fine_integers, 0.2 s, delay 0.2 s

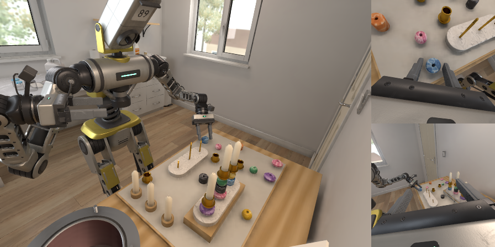R 326 -250 1162, 43 90 -7, 90 -42 13, 110. L 369 255 858, 52 -38 -77, -59 -80 0, 49. Base. Camera 777 -475 1372, -53 71 -47, 78 62 7
32620,-25031,116151,-15499,-11287,-15709,11000,36932,25464,85789,26262,-8643,9554,4900,0,0,0

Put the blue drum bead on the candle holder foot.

32617,-25035,116151,-15497,-11287,-15710,11000,36975,25477,85292,26272,-8632,9545,4900,0,3,2
